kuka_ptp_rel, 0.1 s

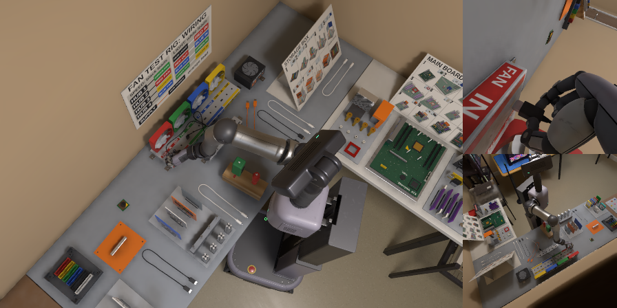R joints 104 1 -5 94 -28 61 -58, 595 -143 856, 81 -26 -52, 33 94 5, 5, tips 14 26 91, 15 50 93, 5 38 51, -9 36 46. Torso joints 826. Base. Camera 221 376 2443, 7 -36 -93, -95 -30 5

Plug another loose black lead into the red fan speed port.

PTP_REL {A1 -0.24, A2 0.00, A3 0.01, A4 -0.39, A5 -0.01, A6 -0.13, A7 0.07}
GRIP(0.0)
